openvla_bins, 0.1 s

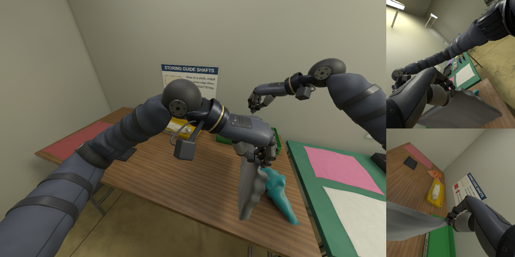R 251 -77 529, -9 62 78, -76 -55 35, 0, tips 11 46 124, 20 49 125, 8 54 127, -12 47 122, -28 49 109. L 148 77 298, 40 72 57, -90 18 40, 0, tips 14 -47 121, 21 -59 126, 3 -53 125, -13 -49 122, -28 -52 110. Base. Head 0 34. Camera 1386, 0 -83 -56

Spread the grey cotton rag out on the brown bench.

129 132 131 127 128 128 0 128 128 128 128 128 128 128 128 128 128 128 128 128 128 128 128 132 131 128 128 128 0 128 128 128 128 128 128 128 128 128 128 128 128 128 128 128 128 128 128 128 128
